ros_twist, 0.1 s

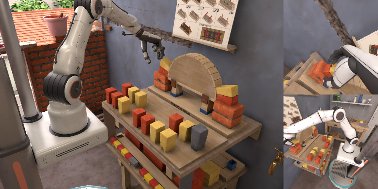R 744 285 229, 10 -29 -95, 100 4 9, 69, tips 22 21 177, 33 112 178, 9 112 178, -14 58 90, -30 56 84. Base. Camera -155 -823 709, 52 72 -46, 81 -58 -1

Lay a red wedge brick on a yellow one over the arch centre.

twist: {linear: {x: -0.217, y: 0.015, z: -0.061}, angular: {x: 0.31, y: 0.10, z: -0.11}}
gripper: {position: 0.069}
thumb: {thumb_x: 0.000, thumb_y: 0.000, thumb_z: 0.000}
index: {index_x: 0.000, index_y: -0.011, index_z: 0.000}
middle: {middle_x: 0.000, middle_y: 0.000, middle_z: 0.000}
ring: {ring_x: 0.000, ring_y: 0.001, ring_z: 0.011}
little: {little_x: 0.000, little_y: 0.000, little_z: 0.000}
cmd_vel: {linear: {x: 0.000, y: 0.000}, angular: {z: 0.00}}
